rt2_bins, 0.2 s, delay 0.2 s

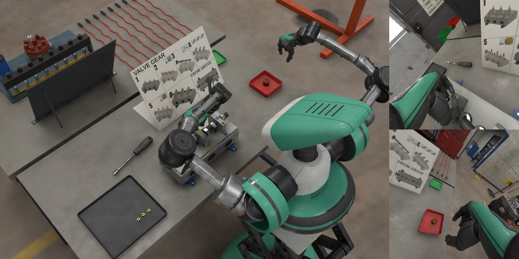R 472 -399 250, 0 0 -100, 97 -25 0, 23, tips 15 21 125, 15 73 125, 6 44 74, -10 40 66, -21 39 59. L 488 98 152, 0 -1 -100, -45 -89 1, 4, tips 17 -33 106, 18 -61 108, 7 -43 74, -10 -41 66, -22 -39 60. Base. Camera -263 698 1404, 47 -38 -80, -65 -76 -2

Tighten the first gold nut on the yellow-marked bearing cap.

0 128 128 128 128 128 128 195 128 128 128 128 128 128 128 128 128 128 128 128 128 128 128 128 127 128 129 128 172 250 129 128 127 128 127 127 128 128 128 128 128 128 128 128 128 128 128 128
